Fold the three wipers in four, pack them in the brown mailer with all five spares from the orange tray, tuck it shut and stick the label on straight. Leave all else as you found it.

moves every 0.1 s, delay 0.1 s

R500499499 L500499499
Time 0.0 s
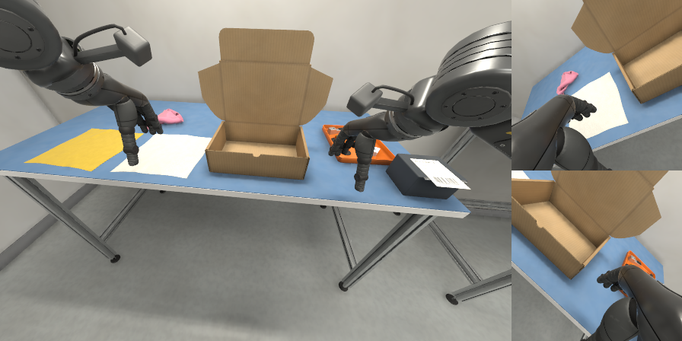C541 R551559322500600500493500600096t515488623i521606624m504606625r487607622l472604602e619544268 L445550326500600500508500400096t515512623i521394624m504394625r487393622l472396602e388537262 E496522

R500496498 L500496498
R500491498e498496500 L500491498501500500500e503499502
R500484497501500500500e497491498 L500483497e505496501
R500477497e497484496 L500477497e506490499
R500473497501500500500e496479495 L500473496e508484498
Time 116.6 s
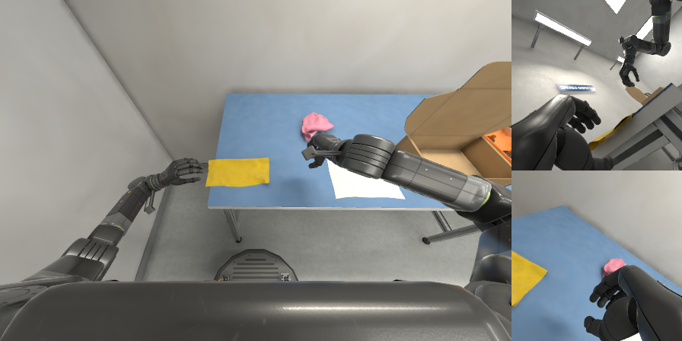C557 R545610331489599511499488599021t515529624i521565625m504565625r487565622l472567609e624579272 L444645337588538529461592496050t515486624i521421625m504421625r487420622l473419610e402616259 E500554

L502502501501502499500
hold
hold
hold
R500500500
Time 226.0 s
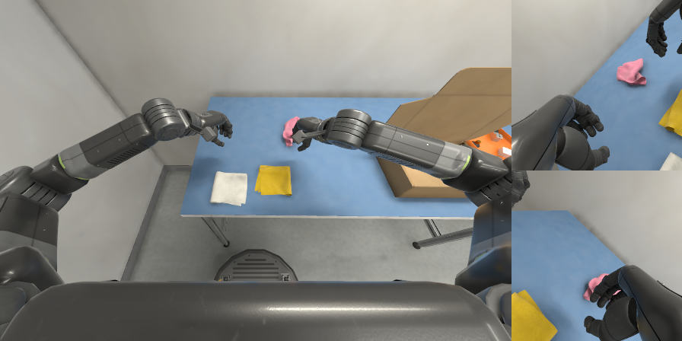C557 R537611348492599513476485596021t515529624i521565625m504564625r487565622l473567609e618571284 L474607350518598512453520414022t515472624i521434625m504435625r487435622l472432609e387579283 E500554

B517464499
B510477500
hold
hold
hold
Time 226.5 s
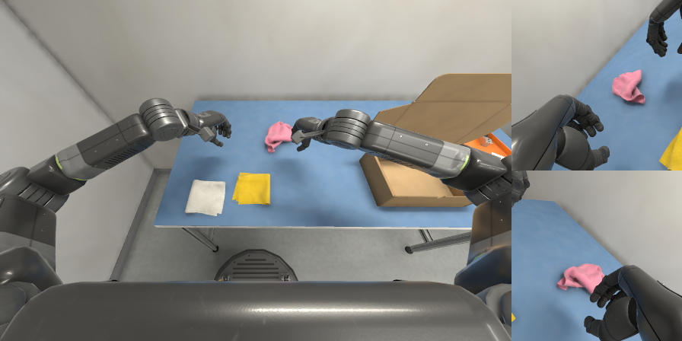C557 R536611348491599513476485596021t515529624i521565625m504564625r487565622l473567609e616571283 L473607349518598512453519414022t515472624i521434625m504435625r487435622l472432609e384579281 E500554

hold
hold
hold
hold
hold
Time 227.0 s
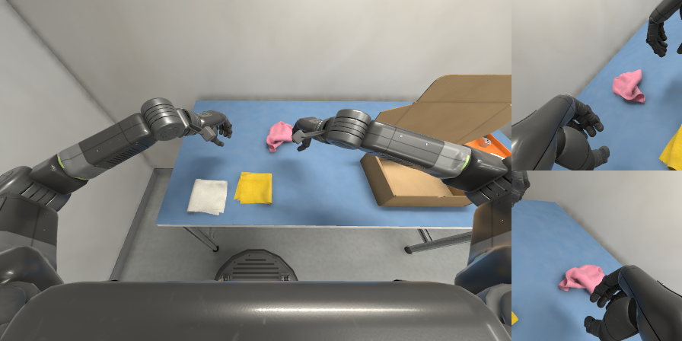C557 R537611349492599513476485596021t515529624i521565625m504564625r487565622l473567609e618571284 L474607350518598512453520414022t515472624i521434625m504435625r487435622l472432609e387579283 E500554

hold
hold
Rt500495501i500507502m500496497r500499499
Rt500482502i498521503m501484484r501487491l501495499
Rt500469501i496533500m501481468r502477474l506478485
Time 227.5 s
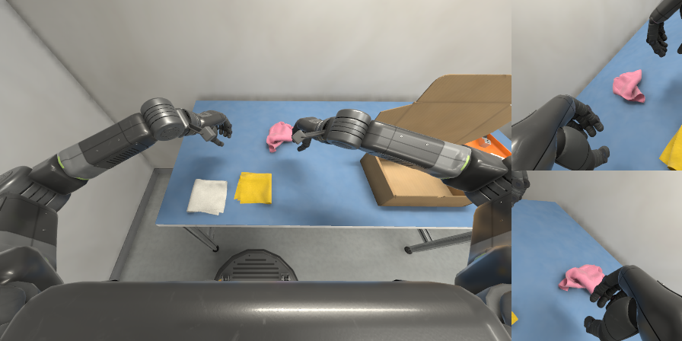C557 R537611349492599513476485596022t515528624i521566626m504563624r487564621l473567609e618571284 L474607350518598512453520414022t515472624i521434625m504435625r487435622l472432609e387579283 E500554

Rt500466498i495531497m501487462r503478456l507473468
Rt500476496i498520496m501497472r502490458l504481456 L500499499
Rt500488497i498508497m501498486r501498477l501495468
Ri499502499m501498493r500501491l500500486
Rm500499495r500501496
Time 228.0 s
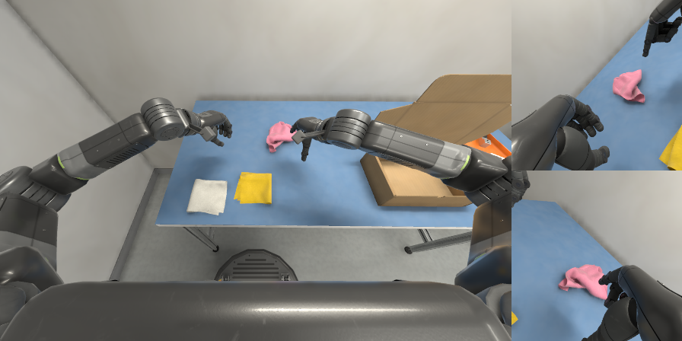C557 R537611349492599513476485596071t515489623i516605624m506544580r490539570l479538565e618571284 L474607350518598512453520414022t515472624i521434625m504435625r487435622l472432609e387579283 E500554

Rr500500498l500500498
Rr500500498l500500498
R499499500t500504501i499490502l500501498
R497500503500498499500t500509502i499484502
R495500507499495499500t500512501i500484501
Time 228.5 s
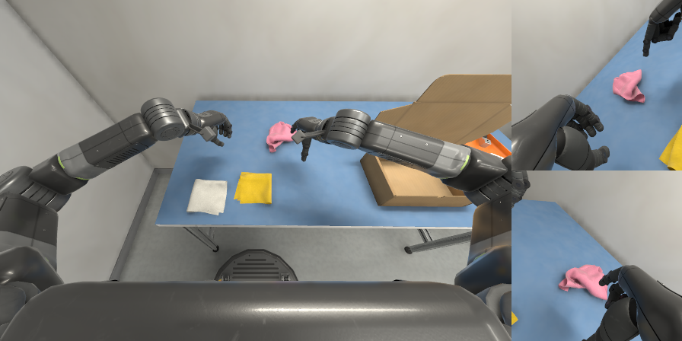C557 R537611349492599513476485596070t515489623i515603624m506543575r490540566l479539560e618571284 L474607350518598512453520414022t515472624i521434625m504435625r487435622l472432609e387579283 E500554

R493501509499493499500t500513500i500488500
R493502511499493498500t500510500i500489500
R492503511499493498500t500511500i500488500
R491503512498492498500t500512500i500488500
R491504512498491498500t500510500i500495500
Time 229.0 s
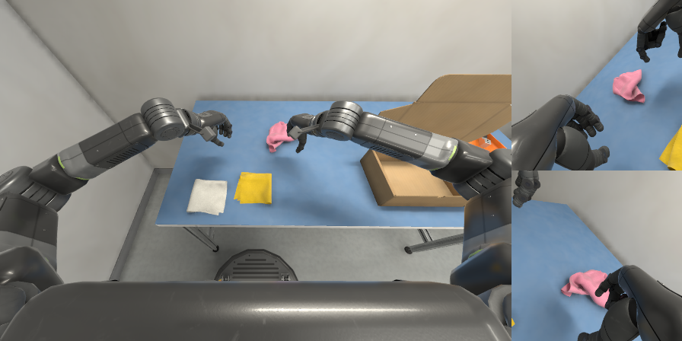C557 R533612353493599510466488593040t515507625i515580626m506543575r490540566l479539560e615570288 L474607350518598512453520414022t515472624i521434625m504435625r487435622l472432609e387579283 E500554

R490505512499491498500t500510500i500495500
R490507512499491498500t500509500
R490507512499491498500t501505499i501490498m500500499l500500499
R491508512498491498500t500499500i500499500l500499500
R491508511498491498500t500501500i500498500
